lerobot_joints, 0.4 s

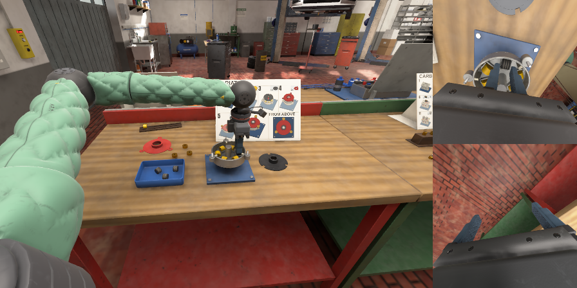R joints 115 78 -100 107 -81 102 -151, 660 -560 223, 0 0 -100, 0 100 0, 110. L joints 104 57 -104 114 -84 85 1, 706 286 96, 0 0 -100, -81 -58 0, 23. Torso joints 623. Head 31 32. Camera 138 44 503, 72 43 -54, 51 -86 -1
{"right_j1.pos": 114.7, "right_j2.pos": 78.0, "right_j3.pos": -100.2, "right_j4.pos": 106.7, "right_j5.pos": -81.2, "right_j6.pos": 101.7, "right_j7.pos": -150.9, "right_grip.pos": 100, "left_j1.pos": 104.4, "left_j2.pos": 57.1, "left_j3.pos": -103.6, "left_j4.pos": 113.9, "left_j5.pos": -83.8, "left_j6.pos": 85.4, "left_j7.pos": 1.2, "left_grip.pos": 21, "t1.pos": 622.8, "pan.pos": 30.7, "tilt.pos": 32.1}

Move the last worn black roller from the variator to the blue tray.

{"right_j1.pos": 114.7, "right_j2.pos": 78.1, "right_j3.pos": -100.2, "right_j4.pos": 106.8, "right_j5.pos": -81.2, "right_j6.pos": 101.6, "right_j7.pos": -150.9, "right_grip.pos": 100, "left_j1.pos": 104.0, "left_j2.pos": 57.1, "left_j3.pos": -104.7, "left_j4.pos": 114.0, "left_j5.pos": -84.5, "left_j6.pos": 84.3, "left_j7.pos": 1.2, "left_grip.pos": 0, "t1.pos": 623.9, "pan.pos": 30.6, "tilt.pos": 32.1}
